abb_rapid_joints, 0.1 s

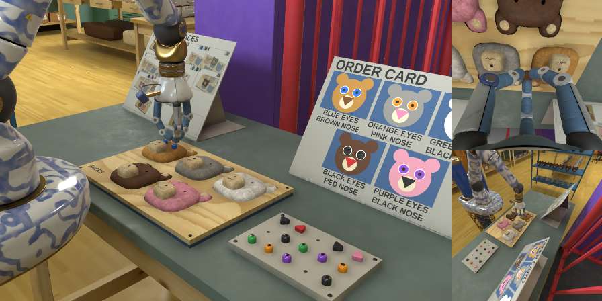R joints 6 28 16 111 -12 41 -47, 486 47 89, 0 -1 -100, 45 89 0, 9, tips 0 -12 146, 11 6 145, -10 6 146. Torso joints 580. Base. Camera -158 -793 488, 64 66 -38, 72 -69 0
MoveAbsJ [6.3,28.5,15.8,111.4,-11.9,41.4,-46.8], vmax, fine, tool0;
g_MoveTo 8.5;
Set_thumb [0.0,-12.1,145.6];
Set_index [11.2,6.1,145.2];
Set_middle [-10.1,6.3,145.7];
Set_torso [579.6];
Set_base [0.0,0.0,0.0];

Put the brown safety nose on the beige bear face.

MoveAbsJ [-0.3,29.9,15.7,108.9,-12.1,42.6,-38.9], vmax, fine, tool0;
g_MoveTo 0.0;
Set_thumb [0.0,0.6,138.6];
Set_index [-5.8,-3.2,134.3];
Set_middle [6.8,-4.2,134.5];
Set_base [-0.1,0.0,0.0];
